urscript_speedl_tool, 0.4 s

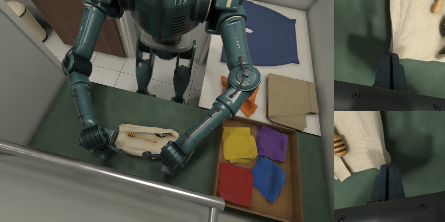R -204 687 88, 0 100 -1, -27 -1 -96, 2. L 41 669 38, 1 100 0, 27 0 96, 2. Base. Camera 1530, 4 93 36, 100 -5 0

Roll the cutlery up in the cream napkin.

speedl(in_tool([-0.003, -0.047, -0.036, -0.05, -0.01, -0.01]), a=5) # right
rq_move(243) # right
speedl(in_tool([-0.002, 0.052, -0.046, 0.03, 0.01, -0.04]), a=5) # left
rq_move(255) # left
set_base([0.000, 0.000, 0.000])
